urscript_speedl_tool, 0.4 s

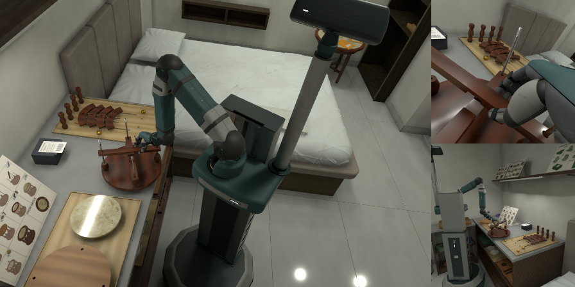R -257 1114 1031, -39 92 -8, -42 -10 90, 25, tips 15 26 124, 24 67 126, 6 65 125. Base. Camera 2048, 8 71 70, 99 -11 0

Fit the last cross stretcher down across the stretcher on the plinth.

speedl(in_tool([0.001, 0.002, 0.001, 0.43, -0.21, 0.16]), a=5)
rq_move(230)
set_thumb([0.000, 0.000, 0.000])
set_index([0.000, 0.000, 0.000])
set_middle([0.000, 0.000, 0.000])
set_base([0.000, 0.000, 0.000])
